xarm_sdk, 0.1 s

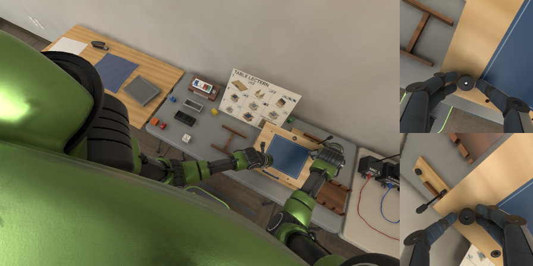R 625 -362 948, 34 0 -94, -77 57 -28, 31, tips 0 -24 145, 12 24 147, -12 24 147. L 461 -123 890, 34 0 -94, 33 -94 12, 32, tips 0 25 145, 12 -23 146, -12 -23 146. Base. Camera 85 28 1792, 36 20 -91, 50 -87 0
right.set_servo_cartesian([625.1, -361.5, 948.4, -163.2, 11.3, -123.1])
right.set_gripper_position(209)
right.move_thumb(0.0, -24.4, 145.3)
right.move_index(11.5, 23.7, 146.6)
right.move_middle(-11.5, 23.6, 147.0)
left.set_servo_cartesian([461.2, -122.7, 890.5, 173.0, -18.7, 21.6])
left.set_gripper_position(212)
left.move_thumb(0.0, 25.3, 145.2)
left.move_index(11.5, -23.4, 146.2)
left.move_middle(-11.5, -23.1, 146.0)
base.move(0.0, 0.0, 0.0)

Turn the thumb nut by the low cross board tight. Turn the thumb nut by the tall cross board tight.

right.set_servo_cartesian([625.7, -361.4, 948.3, -164.0, 12.2, -126.2])
right.set_gripper_position(146)
right.move_thumb(0.0, -20.3, 145.3)
right.move_index(11.5, 19.5, 146.6)
right.move_middle(-11.5, 17.6, 147.0)
left.set_servo_cartesian([461.7, -122.5, 890.8, 174.2, -19.0, 18.2])
left.set_gripper_position(163)
left.move_thumb(0.0, 22.1, 145.2)
left.move_index(11.5, -20.0, 146.2)
left.move_middle(-11.5, -19.7, 146.0)
base.move(0.1, -0.1, 0.0)
